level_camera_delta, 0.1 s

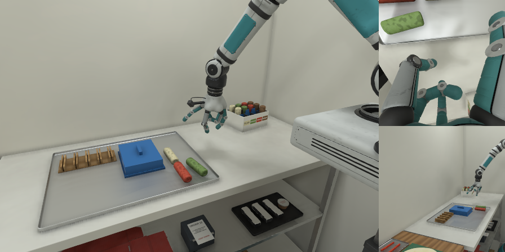R 91 380 885, -5 99 11, 57 -6 82, 102, tips 0 -30 146, 111 -36 130, 69 95 129, -17 25 146, 20 6 93. Base. Camera 1375, 0 39 92, 100 0 0

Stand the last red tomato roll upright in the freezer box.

R470504444501509502501t500499500i500500500m500500500r500500500l500500500 B500500500
